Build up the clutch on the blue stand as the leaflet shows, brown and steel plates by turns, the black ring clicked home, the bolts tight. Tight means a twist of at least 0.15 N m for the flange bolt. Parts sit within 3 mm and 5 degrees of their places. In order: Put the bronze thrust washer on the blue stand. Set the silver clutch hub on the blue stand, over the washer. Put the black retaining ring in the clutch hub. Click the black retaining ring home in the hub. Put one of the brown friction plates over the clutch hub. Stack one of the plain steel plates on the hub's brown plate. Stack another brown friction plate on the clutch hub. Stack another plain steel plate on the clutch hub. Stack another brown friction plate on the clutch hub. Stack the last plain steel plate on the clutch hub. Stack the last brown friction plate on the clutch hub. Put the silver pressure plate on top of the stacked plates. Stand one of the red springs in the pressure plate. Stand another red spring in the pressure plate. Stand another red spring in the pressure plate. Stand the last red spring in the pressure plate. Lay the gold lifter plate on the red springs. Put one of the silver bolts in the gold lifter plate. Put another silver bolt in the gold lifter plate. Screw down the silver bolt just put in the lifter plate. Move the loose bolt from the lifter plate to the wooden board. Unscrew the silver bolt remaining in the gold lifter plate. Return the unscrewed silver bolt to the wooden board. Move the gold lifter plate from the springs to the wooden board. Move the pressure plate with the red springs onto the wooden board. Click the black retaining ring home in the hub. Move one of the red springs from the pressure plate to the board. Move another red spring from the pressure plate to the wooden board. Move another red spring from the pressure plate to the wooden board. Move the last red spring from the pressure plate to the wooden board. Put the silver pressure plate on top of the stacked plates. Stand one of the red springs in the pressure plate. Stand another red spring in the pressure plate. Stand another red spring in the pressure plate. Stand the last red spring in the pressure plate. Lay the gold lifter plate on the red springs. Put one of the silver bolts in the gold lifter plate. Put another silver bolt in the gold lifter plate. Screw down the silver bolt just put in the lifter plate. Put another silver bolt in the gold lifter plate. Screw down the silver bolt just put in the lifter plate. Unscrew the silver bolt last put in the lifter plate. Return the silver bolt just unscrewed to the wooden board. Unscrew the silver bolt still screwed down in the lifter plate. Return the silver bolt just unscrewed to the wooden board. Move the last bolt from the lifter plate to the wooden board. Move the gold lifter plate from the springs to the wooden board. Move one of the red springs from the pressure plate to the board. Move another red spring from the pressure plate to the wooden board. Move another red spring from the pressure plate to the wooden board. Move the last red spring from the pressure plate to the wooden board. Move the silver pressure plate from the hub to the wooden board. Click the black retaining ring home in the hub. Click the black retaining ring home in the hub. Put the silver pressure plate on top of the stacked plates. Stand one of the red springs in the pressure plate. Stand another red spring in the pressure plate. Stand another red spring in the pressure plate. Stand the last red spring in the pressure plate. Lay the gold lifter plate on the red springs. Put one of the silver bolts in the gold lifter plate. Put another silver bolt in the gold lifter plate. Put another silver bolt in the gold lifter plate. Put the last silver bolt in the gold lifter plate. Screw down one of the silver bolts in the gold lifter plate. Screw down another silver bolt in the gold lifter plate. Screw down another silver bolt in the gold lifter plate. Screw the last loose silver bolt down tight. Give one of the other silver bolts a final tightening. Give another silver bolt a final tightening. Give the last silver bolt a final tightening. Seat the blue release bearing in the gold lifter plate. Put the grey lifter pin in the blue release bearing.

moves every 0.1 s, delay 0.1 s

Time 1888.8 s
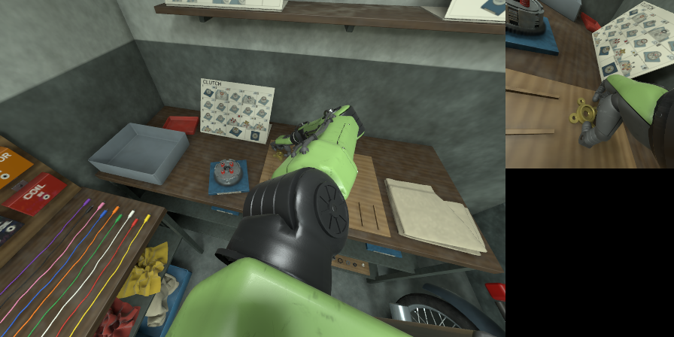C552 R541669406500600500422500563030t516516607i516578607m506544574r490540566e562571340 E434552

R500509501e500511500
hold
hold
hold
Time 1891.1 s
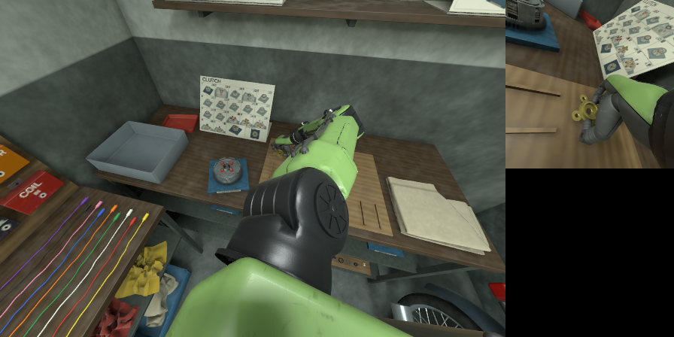C552 R541669406500600500422500563023t516520607i517572608m506544566r490541557e562572339 E434552

R500495499
hold
Rm500501499r500501499
hold
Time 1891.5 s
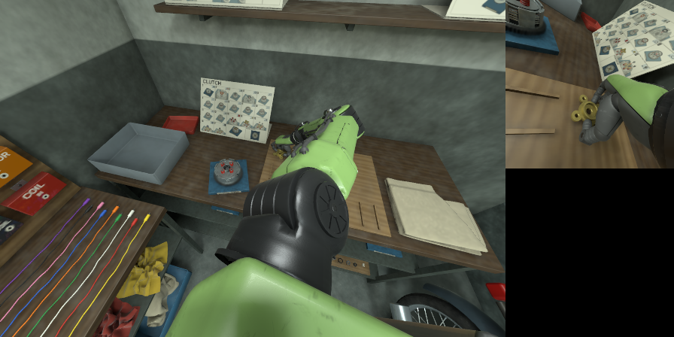C552 R541669406500600499422501563023t516520607i517572608m506544563r489542557e562572340 E434552

hold
hold
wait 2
R500497500
R500492500e500494499
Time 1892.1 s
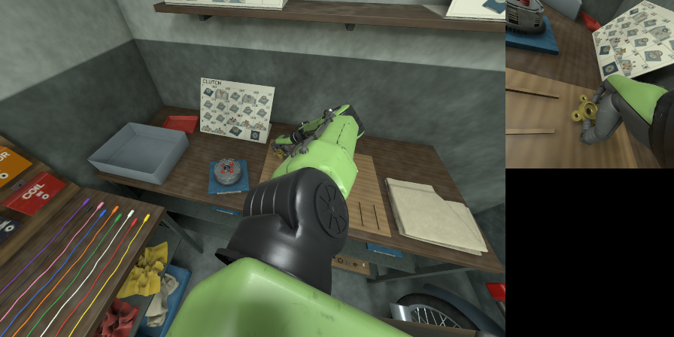C552 R541669406500600499422501563024t516520607i517572608m506545562r490543556e562572340 E434552

R500489499e500490499
R499490499e500492499
hold
hold
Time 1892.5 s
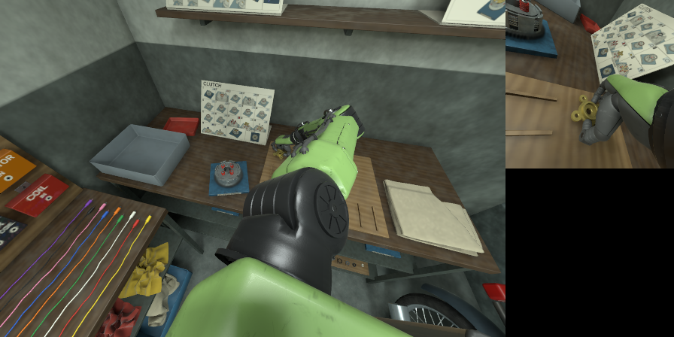C552 R541669406500600500422500563024t516520607i517572608m506545562r490543556e562572340 E434552

hold
R500500500
hold
R496497499500498500500
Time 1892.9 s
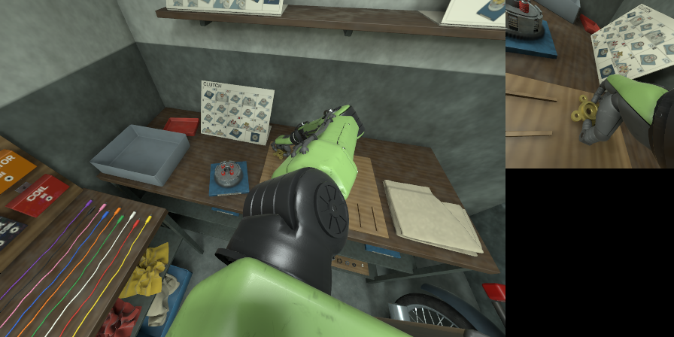C552 R541669406500600500422500563024t516520607i517572608m506545562r490543556e562572340 E434552

R487493500499495500500
R476489499499491501500
R464488497499488501500
R456488494499486501500
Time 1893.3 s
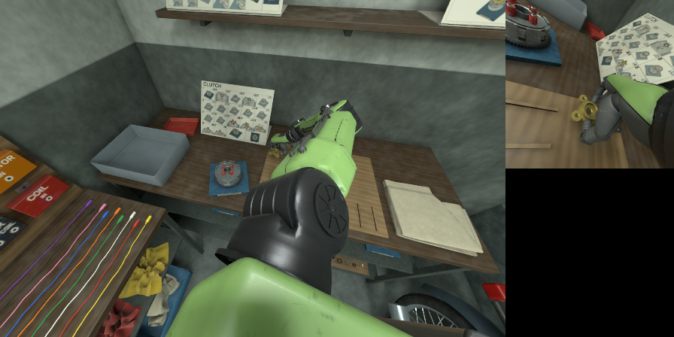C552 R533666405499600499417500555024t516520607i517572608m506545562r490543556e560570341 E434552

R453488491499486501500
R453487488499487501500
R453487486499487501500
R454487485499487501500
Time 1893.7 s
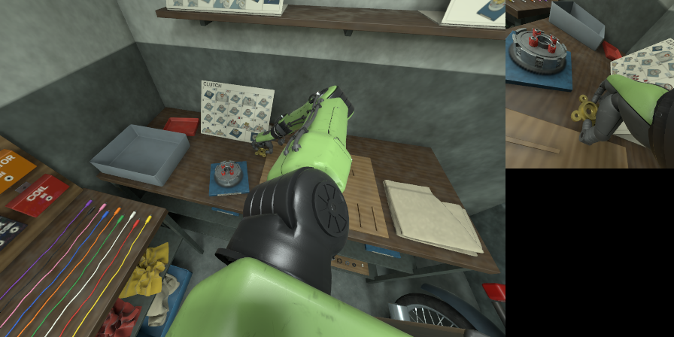C552 R513661401499600497407500537024t516520607i517572608m506545562r490543556e553564346 E434552

R454487483499487501500
R455485481499487502500
R456484479499487502500
R458485477499487502500
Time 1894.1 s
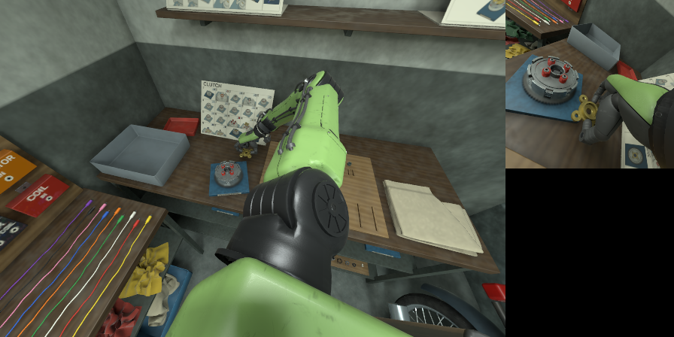C552 R493655393498600495402499518024t516520607i517572608m506545562r490543556e545557350 E434552

R460487473499488501500
R465491470500488501500
R473498467501489501500
R483504469502491500500
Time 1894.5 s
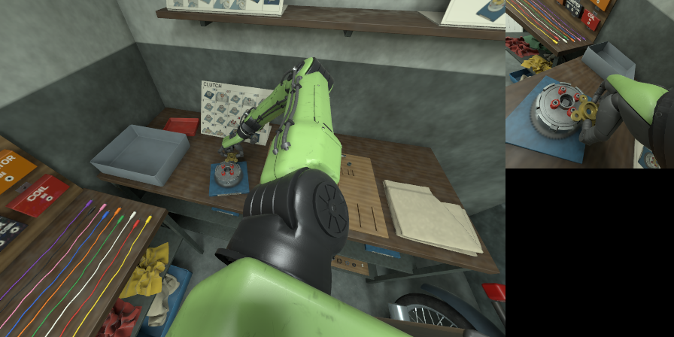C552 R477651382498600495400498500024t516520607i517572608m506545562r490543556e538550353 E434552

R491507476502494500500
R497507483502497500500
R499505489502498500500
R500503494
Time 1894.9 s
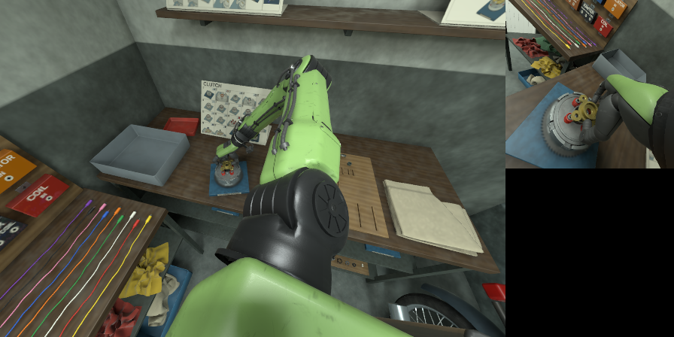C552 R473654372499600498400498492024t516520607i517572608m506545562r490543556e536550353 E434552

hold
R500500499
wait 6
R500501500
R500502500
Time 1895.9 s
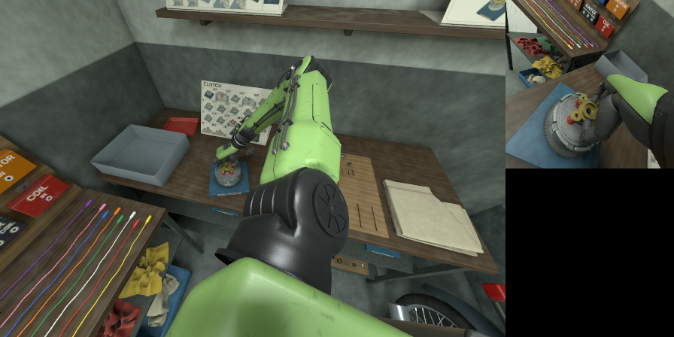C552 R473654371498600499400498491024t516520607i517572608m506545562r490543556e537550353 E434552

R500503500
R500503500
R500503499
R500502499
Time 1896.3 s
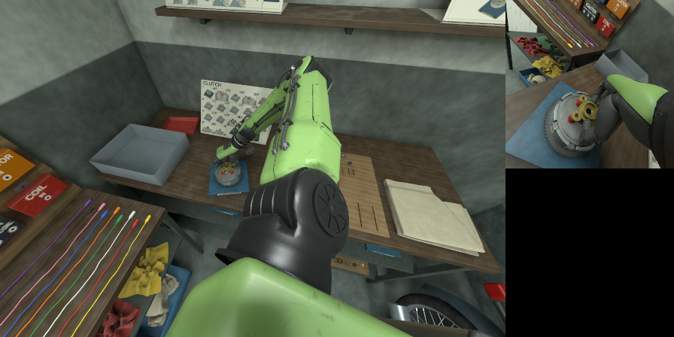C552 R473654371498600499400498491024t516520607i517572608m506545562r490543556e537550353 E434552

R500502500
hold
hold
hold
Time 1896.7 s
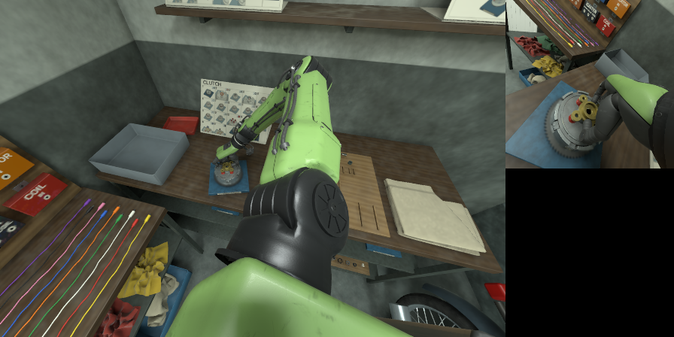C552 R473654371498600499400498491024t516520607i517572608m506545562r490543556e537550353 E434552

Rt500503499i500497499
Rt500501500i500499500
Rt500498500i500501500
Rt499497500i500503500
Rt499496500i500505500
Rt500498500m500499504r500499504
Rm500499506r500498506
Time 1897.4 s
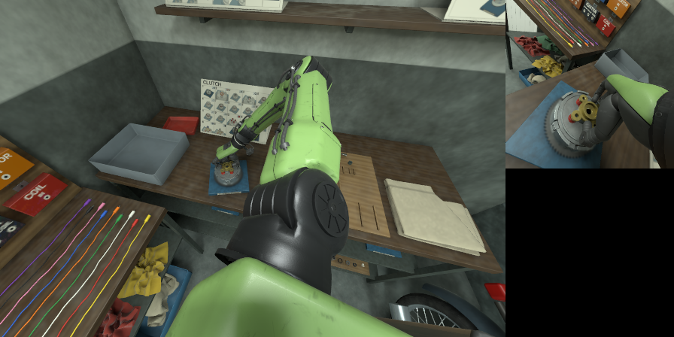C552 R473654371498600499400498491029t515517607i516576608m506545562r490543556e537550353 E434552

Rm500500507r500497507
Rm500500506r500499505
Rm500500506r500500504
hold
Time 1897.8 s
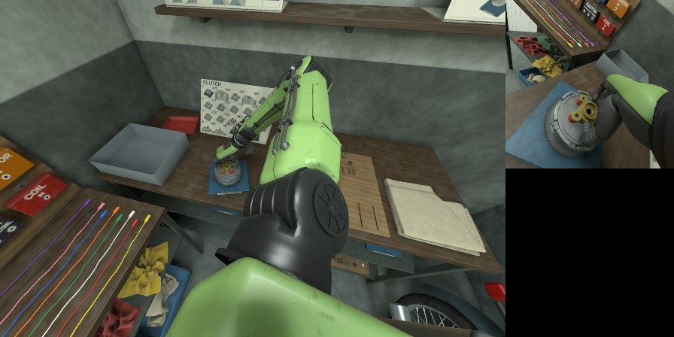C552 R473654371498600499400498491029t516516607i516577608m506544571r490540563e537550353 E434552

Rr500500502
hold
R500498499
R500492499e500492500
R500484499e500484500
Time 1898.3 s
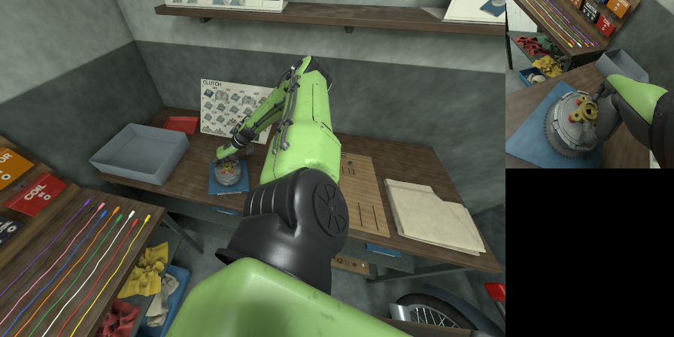C552 R473654371498600499400498491029t516516607i516577608m506544574r490540566e537550353 E434552

R500478500e500479500
R500479499e501479500
R500485499e501485500
Re500493500
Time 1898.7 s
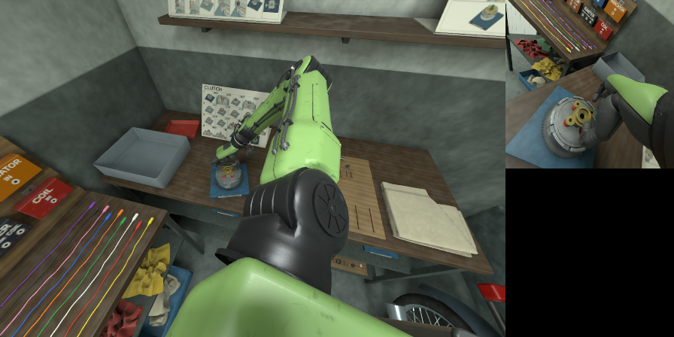C552 R473654371498600499400498491029t516516607i516577608m506544574r490540566e537550354 E434552

R500499500
hold
hold
R500499500
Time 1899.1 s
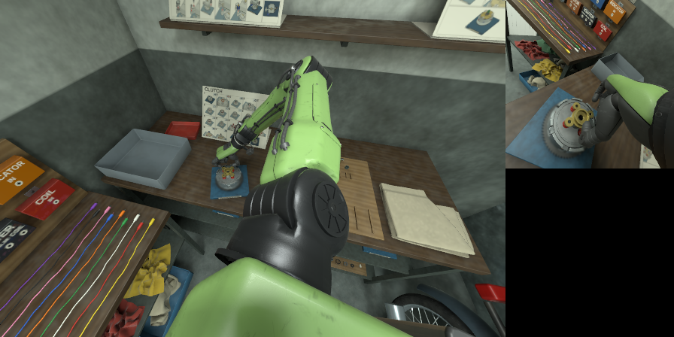C552 R473654371498600499400498491029t516516607i516577608m506544574r490540566e537550353 E434552

R502500502500501500500t501505499i500496499
R509502509499504500500t501512499i501490499
R519505517498507501500t501507500i500496500
R530509524497510501500t500502499i500498499m500500499r500500499
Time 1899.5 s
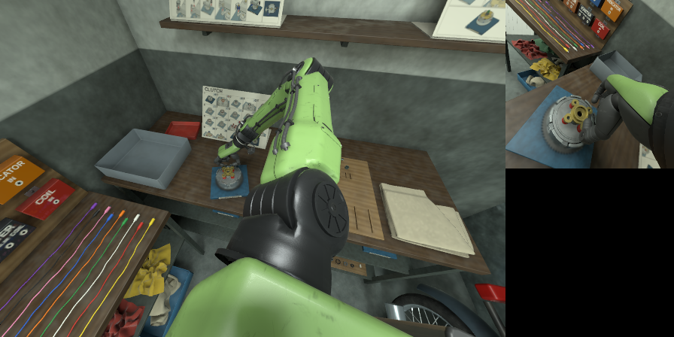C552 R476655374498600498400498495019t517523606i517571607m506544574r490540566e538551353 E434552

R538511527497513501500t500497500i500497500m500500501r501500500
R543513527497514500500t500499500i501495500
R545513525498515500500t500502501m500500501r500500501
R547513522498515500500t500504500
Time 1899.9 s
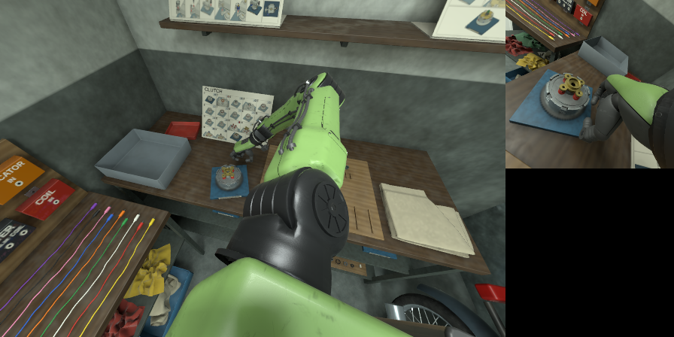C552 R493660385496600494401497514018t517523606i517568608m506544574r491540566e546557350 E434552

R548511520497515500500t500502500
R549510518497515500500t500502499i500497499m500500499r500500499
R549509517497515499500t500502500i499499500m500499500r500500499
R550507515497515499500t500501500i500498500m500500499
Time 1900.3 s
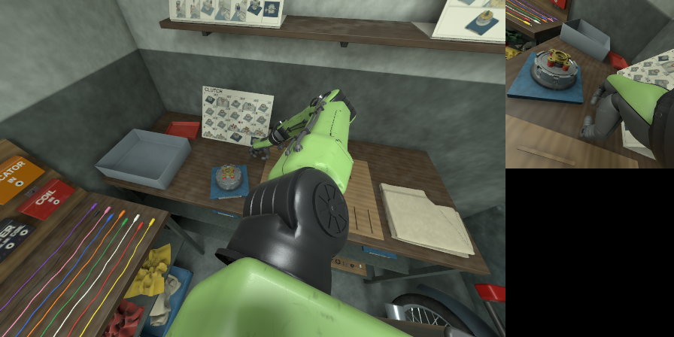C552 R514665393493599490407497536013t517526606i518565607m506544574r490540566e555565345 E434552

R551506513497515499500t501503499i501496499m500500497r500500498
R552505510497516500500t501501500i500501500m500501500r500500501
R552504507497516500500m500500501
R552505504497516499500t500499501
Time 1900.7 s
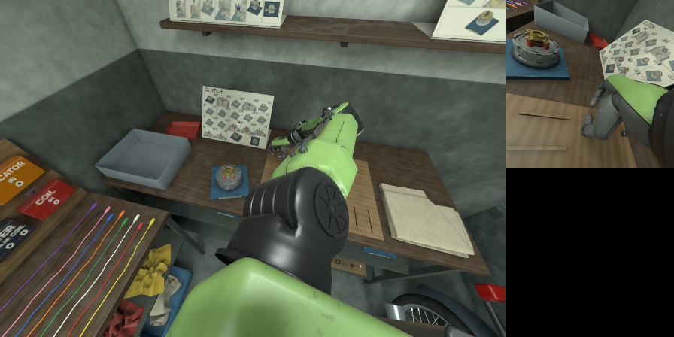C552 R536667398491599487418500557010t518529606i518564607m506544573r490540565e561571340 E434552

R551507500497517499500
R547510497498516499500
R540513494500514499500
R528513493501510499500
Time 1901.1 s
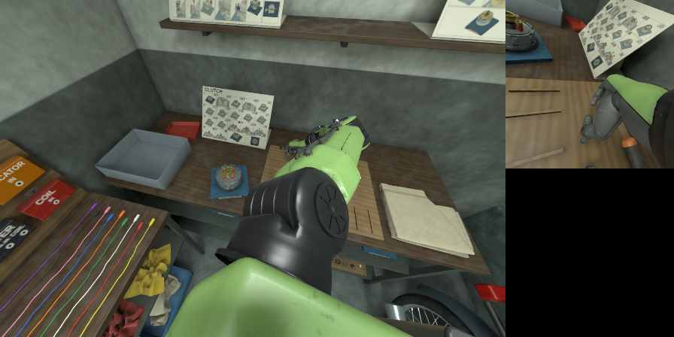C552 R557671398489598487434503575012t518528607i518566607m506544574r490540566e566577335 E434552

R518512494501507499500
R510509496501505499500
R505505497
R502502499500501500500
